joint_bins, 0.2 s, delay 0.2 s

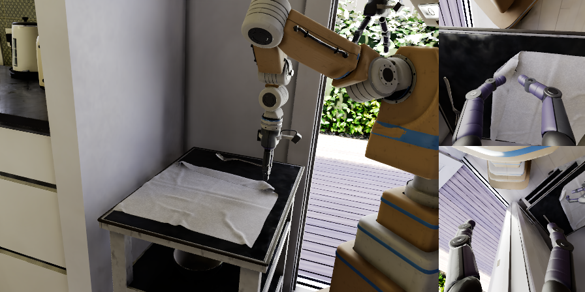R joints 156 -18 -129 52 67 103 -151, 281 44 1109, 0 0 -100, 0 100 0, 126, tips 0 -74 146, 0 74 147. L joints -19 120 -3 139 -46 -2 104, 246 409 746, 5 -5 -100, -76 64 -7, 20, tips 0 19 146, 0 -18 147. Torso joints 346. Camera -580 974 1182, 85 -41 -34, -42 -91 5

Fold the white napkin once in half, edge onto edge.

128 128 128 128 128 128 128 255 128 128 128 128 128 128 161 130 66 126 165 124 90 42 128 128 128 128 128 128 128
